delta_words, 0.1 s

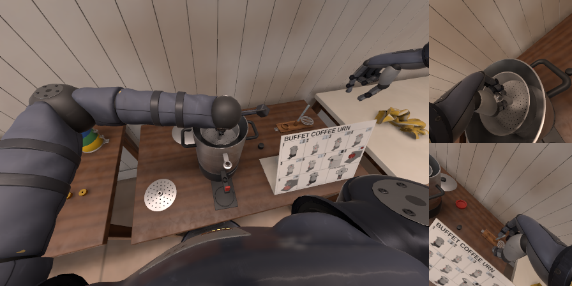R 434 275 374, 0 100 0, -37 0 93, 14, tips 15 27 124, 15 67 126, 7 43 74, -10 40 66, -22 39 60. L 20 414 338, 0 100 2, 16 2 -99, 10, tips 15 -35 124, 24 -59 125, 6 -59 125, -10 -43 56, -22 -42 51. Base. Camera 1432, 0 83 56, 100 0 0

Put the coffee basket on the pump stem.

R right 0 close 1t500500500i500500500m499500500r500500500l500500500 L down 12 near 1 tipaway 0 close 10t501484494i498508497m499507497r500500500l500500500
